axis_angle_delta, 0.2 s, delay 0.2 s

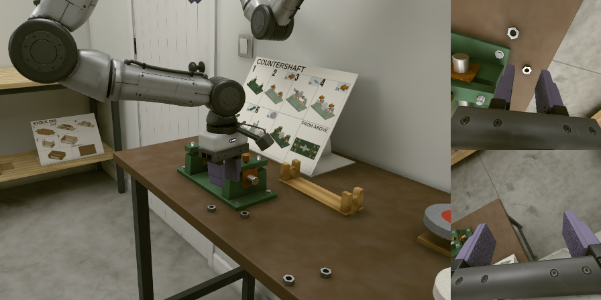R 593 -162 455, 25 72 -64, 94 -34 -1, 94. L -19 136 91, -6 -1 -100, -12 99 0, 31. Base. Camera -651 594 437, 76 -55 -34, -58 -81 2

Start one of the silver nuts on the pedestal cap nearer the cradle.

right position: 0.0 0.0 0.0
left position: -3.2 -3.0 -4.0; rotation: 0.00 -0.37 -0.93 9.2
